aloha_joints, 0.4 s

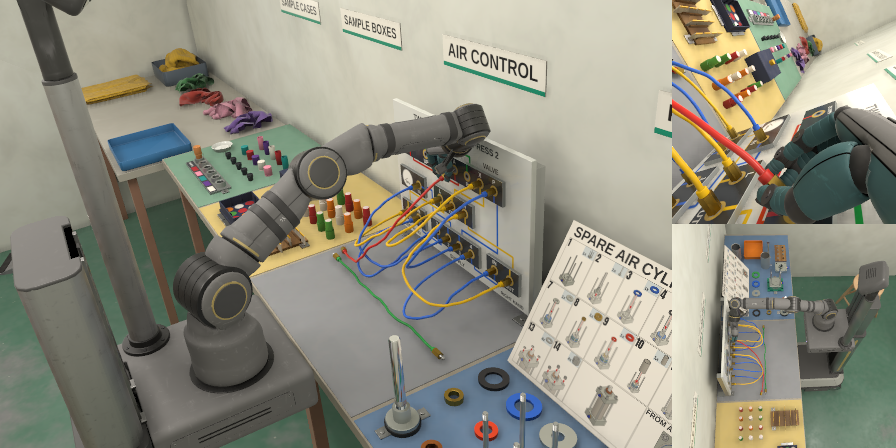R joints -15 56 -30 43 -106 -82 70, 630 168 269, 27 19 -94, -8 98 17, 8, tips 14 30 104, 18 51 106, 3 50 105. Torso joints 580. Base. Camera -88 -922 881, 34 81 -48, 89 -44 -12
[-0.254, 0.971, -0.518, 0.744, -1.856, -1.425, 1.223, 0.10, 0.014, 0.030, 0.104, 0.018, 0.051, 0.106, 0.003, 0.050, 0.105, 0.580, 0.000, 0.000, 0.000]

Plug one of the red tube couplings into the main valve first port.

[-0.246, 0.962, -0.523, 0.723, -1.859, -1.441, 1.242, 0.00, 0.013, 0.037, 0.102, 0.017, 0.044, 0.103, 0.004, 0.048, 0.104, 0.580, 0.000, 0.000, 0.000]
